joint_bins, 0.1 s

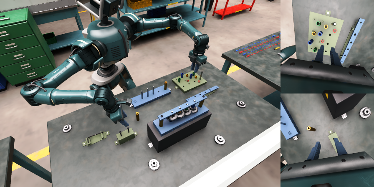R joints 119 90 -120 121 -85 70 -15, 389 -353 129, 24 23 -94, 71 -71 0, 46. L joints 94 34 -94 75 -86 90 -80, 557 204 136, -1 1 -100, 86 -52 -1, 22. Torso joints 414. Base. Camera 722 -667 779, -41 56 -72, 84 54 -6

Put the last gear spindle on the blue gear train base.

128 128 128 128 128 128 128 107 127 125 128 110 127 128 112 51 128 128 128 128
